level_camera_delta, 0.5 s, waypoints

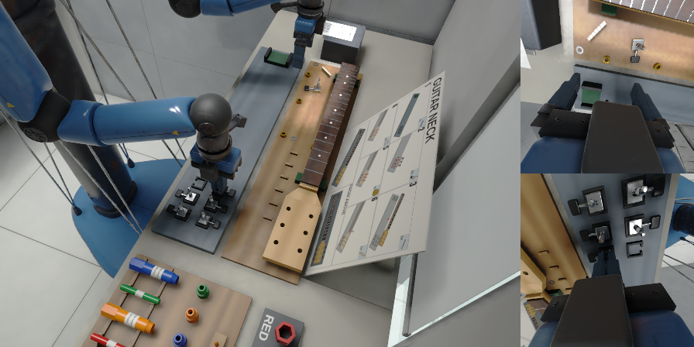R -69 697 456, 1 100 -1, -94 1 35, 6. L 145 654 884, 0 100 0, -33 0 -94, 94. Base. Camera 742, 3 82 57, 100 -3 0

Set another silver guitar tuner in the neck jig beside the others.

R500503499501500501518 L500500500 B500500500
